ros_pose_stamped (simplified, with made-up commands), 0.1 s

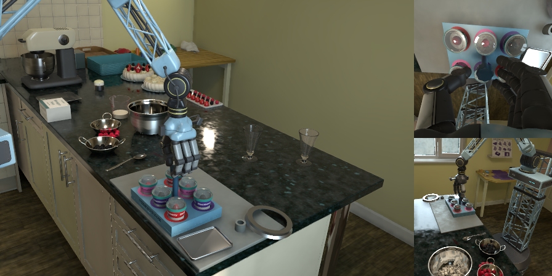R 628 -241 173, -1 0 -100, -23 -97 0, 57, tips 0 -38 176, 30 36 178, 0 42 178, -30 34 178. Camera -228 -998 782, 73 55 -41, 61 -79 5
pose: {position: {x: 0.6278, y: -0.2411, z: 0.1731}, orientation: {x: 0.993, y: -0.118, z: -0.005, w: 0.001}}
gripper: {position: 0.0569}
thumb: {thumb_x: 0.0000, thumb_y: -0.0377, thumb_z: 0.1758}
index: {index_x: 0.0303, index_y: 0.0362, index_z: 0.1782}
middle: {middle_x: 0.0000, middle_y: 0.0425, middle_z: 0.1782}
ring: {ring_x: -0.0303, ring_y: 0.0340, ring_z: 0.1779}

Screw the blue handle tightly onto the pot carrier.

pose: {position: {x: 0.6279, y: -0.2411, z: 0.1729}, orientation: {x: 0.993, y: 0.118, z: -0.005, w: 0.002}}
gripper: {position: 0.0541}
thumb: {thumb_x: 0.0000, thumb_y: -0.0379, thumb_z: 0.1753}
index: {index_x: 0.0303, index_y: 0.0354, index_z: 0.1784}
middle: {middle_x: 0.0000, middle_y: 0.0402, middle_z: 0.1780}
ring: {ring_x: -0.0303, ring_y: 0.0350, ring_z: 0.1782}
